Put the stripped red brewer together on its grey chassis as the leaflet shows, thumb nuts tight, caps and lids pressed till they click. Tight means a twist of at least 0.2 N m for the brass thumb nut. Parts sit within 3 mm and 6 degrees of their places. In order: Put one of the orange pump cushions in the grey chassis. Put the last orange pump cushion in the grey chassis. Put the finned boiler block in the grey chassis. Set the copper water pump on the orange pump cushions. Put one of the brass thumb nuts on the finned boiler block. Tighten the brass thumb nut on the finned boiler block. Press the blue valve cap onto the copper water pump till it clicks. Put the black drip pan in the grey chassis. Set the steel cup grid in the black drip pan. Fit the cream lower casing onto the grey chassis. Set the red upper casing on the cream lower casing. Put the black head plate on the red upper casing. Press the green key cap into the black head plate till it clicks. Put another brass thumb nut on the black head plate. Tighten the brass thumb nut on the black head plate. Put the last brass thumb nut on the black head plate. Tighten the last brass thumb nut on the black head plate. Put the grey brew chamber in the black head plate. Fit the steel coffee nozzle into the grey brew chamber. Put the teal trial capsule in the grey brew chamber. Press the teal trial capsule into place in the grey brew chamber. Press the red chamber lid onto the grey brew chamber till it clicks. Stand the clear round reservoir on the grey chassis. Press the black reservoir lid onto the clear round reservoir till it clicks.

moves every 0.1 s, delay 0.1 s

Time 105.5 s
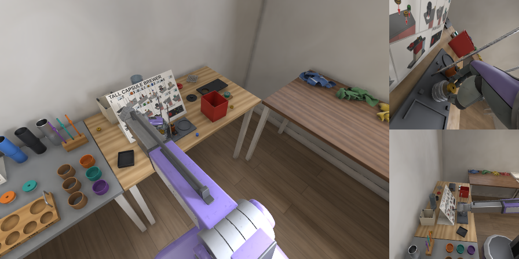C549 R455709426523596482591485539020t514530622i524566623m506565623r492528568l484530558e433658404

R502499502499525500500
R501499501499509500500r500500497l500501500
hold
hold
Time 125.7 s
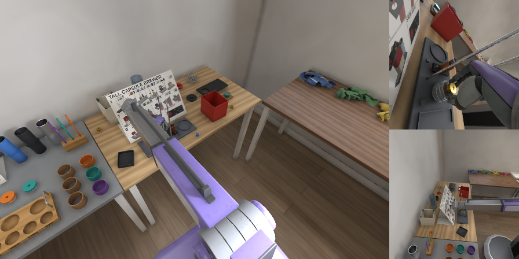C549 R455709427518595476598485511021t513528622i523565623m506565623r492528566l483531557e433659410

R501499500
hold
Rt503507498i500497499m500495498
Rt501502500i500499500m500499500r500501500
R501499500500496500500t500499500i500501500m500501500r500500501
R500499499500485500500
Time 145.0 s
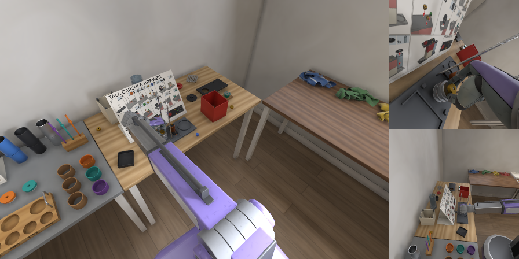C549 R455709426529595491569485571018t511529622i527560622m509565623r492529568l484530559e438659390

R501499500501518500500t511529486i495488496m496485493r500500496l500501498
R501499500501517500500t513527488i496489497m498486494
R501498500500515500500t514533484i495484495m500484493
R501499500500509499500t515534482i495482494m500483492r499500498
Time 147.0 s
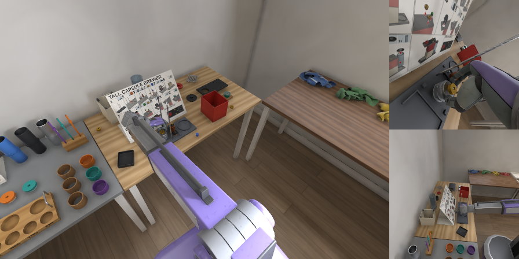C549 R455709427530595496557485581035t514522622i524572623m506574623r492529571l482531564e440659387

R501499499t500501500i500499500l500501502
Rr499500503l500501502
Rr499500503l500501505
Rt501502500i500496500m500497500
Rt500506500i500493500m500494500r500500501
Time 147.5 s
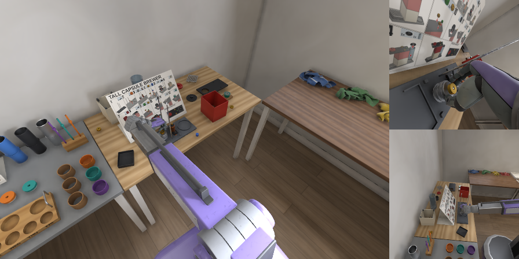C549 R455709426531595501545485588032t515524622i524571623m507571623r491531577l482532568e445658380

Rt500509500i500493500m500491500
Rt500510500i500493499m500495500
R501500500500501500500t501501499i500497499m500498499
Rt502514495i499492498m499492496r500500497l501500499
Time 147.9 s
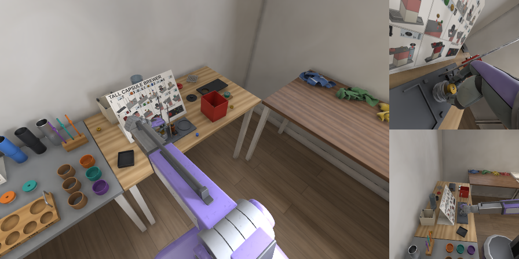C549 R455709426530595501545485588023t514528623i524565623m507567624r491531579l482532570e445658380

Rt504528487i497484496m499484493r500499496l501499496
Rt506539479i496479493m499479490
R501499500500502500500t506538481i497480494m499480491r500499496l501499496
R501499500500505500500t505530486i498484495m499485493r500499496l502500496
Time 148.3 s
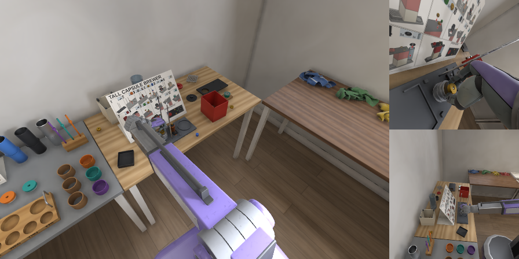C549 R455709426530595500546485587021t514528622i523563623m507565623r491530575l482531566e444658381

R501499500501508500500t504528488i498486496m499486494r500499496l502500496
R501499500501513499500t505528488r500499496l501500496
R501500501500516499500t506530487i497485496m499485494r500499496l500499496
R501499501500517500500t508533484i496483495m499483492r500499496l500499496
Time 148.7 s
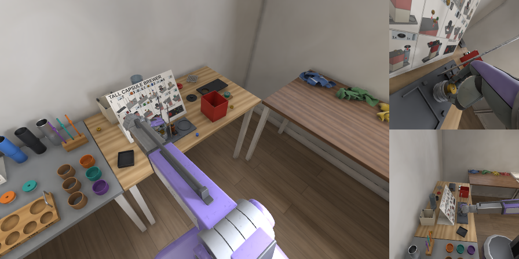C549 R455709426530595497556485581019t512529622i525562623m506565623r491529572l484531561e442658384

R502499500501517500500t510536481i496482494m499481491r500499496l500500497
R502499500501518499500t511534483i496484495m500482492r500500496
R502499500500518500500t512532485i497485495m500483493r500500496
R502499500500518500500t514532484
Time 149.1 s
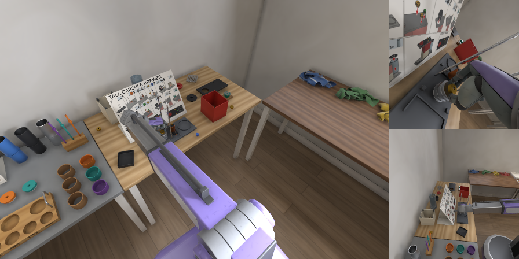C549 R455709427528595489577485562018t508530621i524561623m505565623r491528567l483531557e436659393

R502499500500515500500
R501499500500509499500i496483495m500482492r500500497
hold
R501499499500501500500
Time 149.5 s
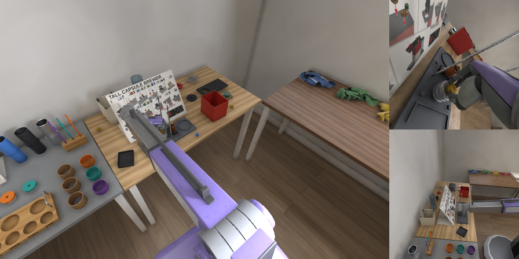C549 R455709427526595484586485549017t510532621i524562623m505565623r492528565l483531556e434659398

Rt514530486m500483492
Rt514528487i497484495
Rt510519493i498490497m501489495r500500499
R501500499t502505499i500498500m500497499l500500501
Rt500499500i500501500m500501500r499500500l501500500
R501500499500500500500r499500500l501500500
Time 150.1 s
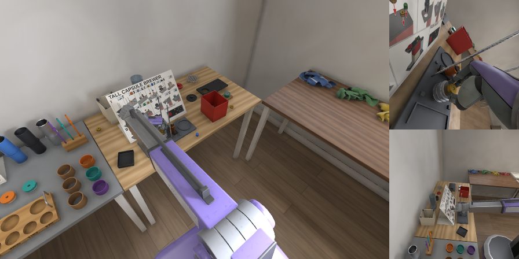C549 R455709427526595484586485548018t510531621i524562623m506565623r492528565l483531556e434659398

Rt500499500i499501500m500501500r500500499l501500500
R501500499500499500500t500499500i499501500r500500499l500500501
R501500499500495500500t500496500i499503500m499503500
R501500498500484500500t503492500i500508499m500506499r500500503l500500506
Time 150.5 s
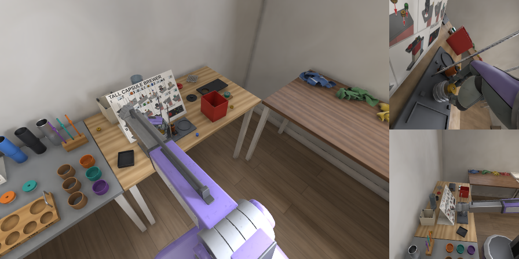C549 R455709427526595484585485551022t510529620i524565623m505568623r492528565l483531556e434659398

R501500497500472500500t505491501i500509499r500500505l500500505
R501499496501460500500t504496501i500505499m501502500r500502508l499501507
R500498496501459500500t502500501i500501500m501499500l500500504
R500498497501474500500t501502500i500498500r500501503l500500506
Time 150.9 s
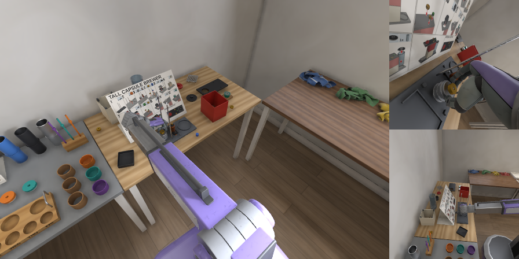C549 R455709426531595499550485585035t514522622i524573622m506572623r492530573l482531563e443659382

R501498499501491501500t501502500r500502504l500501507
Ri500499500r500501503
R501499500r500501503l500501502
Rt500501500i500501500m500498500l500501502
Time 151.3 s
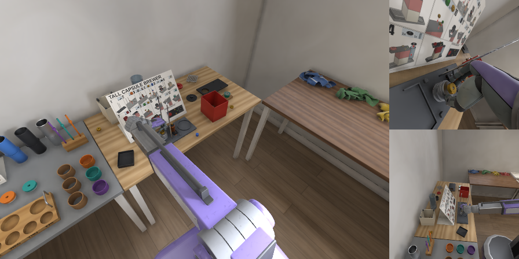C549 R455709426530595502543485589032t515524622i524571623m506571623r492531578l482532569e445658380

Rt500504500i500497500m500494500
Rt500508500i500494500m500491500
R501499500500501500500t500510500i500491500
Rt500504500i500493500m500499500
R501500500t501510496i499499499m500494497r500499498l500500499
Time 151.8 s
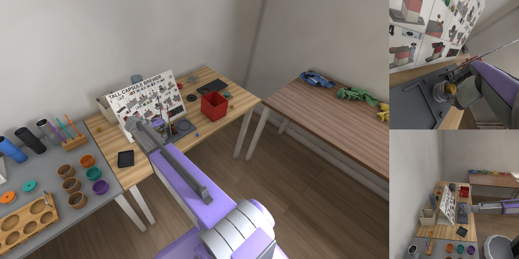C549 R455709426530595502544485589023t515528622i524566623m506566624r492531579l482532570e445658380

Rt504525489i498493497m500486493r500499496l501499497
R501500500500501500500t506537480i498485495m499480490l501499496
R501499500500502500500r500499496l501499496
R501499501500505500500t506538480i498484495m499478490r500499496l501499496
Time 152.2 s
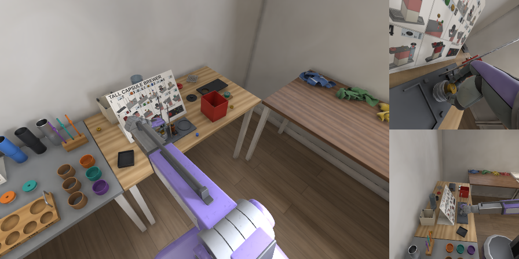C549 R455709426530595501545485588021t514529622i524564622m506565623r492530575l483531566e445658380

R501499501501508500500r500499496l501500496
R501500501501513500500t506536481i497484495r500499496l501500496
R501500501500516499500t507535482r500499496l501500496
R501500501500517499500m497477489r500499496l501500496
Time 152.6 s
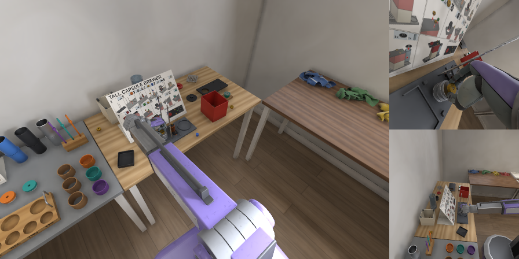C549 R455709426530595496557485581018t511532621i524563622m508566623r492529571l484531561e441658385

R502500501501517500500t510534482r500499496l500500497
R502499501500518500500t512534482r500499496l500500498
R502499501500518500500i497484495m506483492r500500496
R502499501500518500500
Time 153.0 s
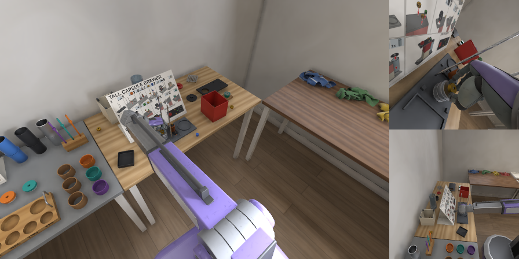C549 R455709427528595490573485566015t510532620i524563622m499561622r492528567l484531557e437659391

R502500501500516500500
R500500502500509500500
Ri497483494m498480490r500501498
hold
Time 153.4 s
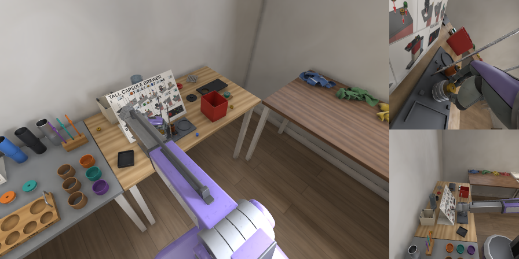C549 R455709427526595485586485549017t511531621i524564622m507564623r492528565l484531557e434659398

hold
Rt508524490i497489497m498486494
Rt502506499i499498500m500497499r500499500
R500500501500499500500t500499500i500501500m501500500
Rm501501500
Rt501500500i500501500
R500500500500497500500t501500500i500501500m500501500r500501500
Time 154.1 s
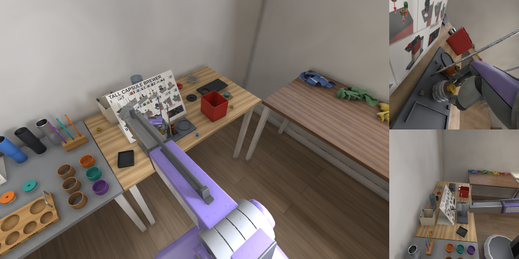C549 R455709427526595484585484550022t510529621i525565622m507566624r492528565l484531557e434659398

R500500499500486500500t502497499i500504500m500503499
R500499498500474500500t504493500i500508501m500506499r499501504l499501504
R501499497500462501500t504494501r499501506l499500505
R501498496500457501500t503498501i499504500m499502500l499500509
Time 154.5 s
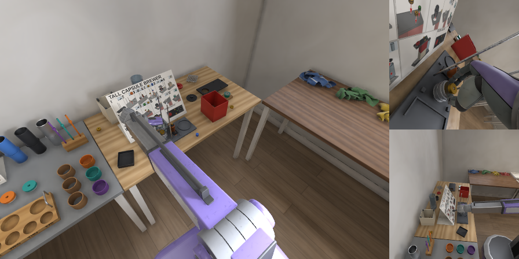C549 R455709427530595491570485570032t513524621i525571623m507571623r492529568l483531559e440659387

R501498496501471500500r500501503l500500505
R501499498501489500500i499499500m499499500r500501503l500501504
Ri500498500m500499500r500501503
Rr500501503l500501502
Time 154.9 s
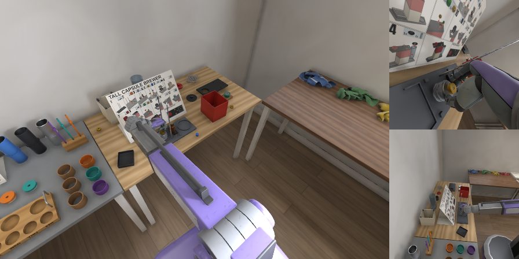C549 R455709426531595502542485590034t515523622i524573623m506572623r492530574l482531565e445658379

Rt500501500m500498500r500501504l500501505
Rt500505500i500496500m500495500
Rt500508500i500492500m500492500
Rt500510500i500490499m500495500
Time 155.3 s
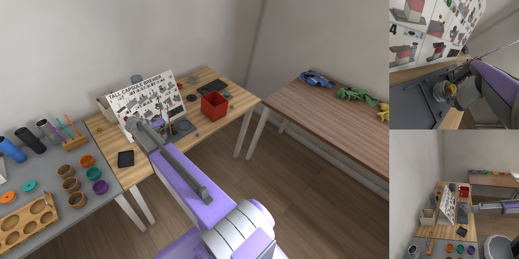C549 R455709426531595502542485590027t515526622i524569623m506568623r492531578l482532570e446658379

R501499500500501500500t501502499i500499500m500498499r500500499
Rt502514495i499496499m499492497r500499497l501499498
Rt504528487i498488496m499485493r500499496l501499496
Rt506537481i497482494m499480491r500499496l501499496
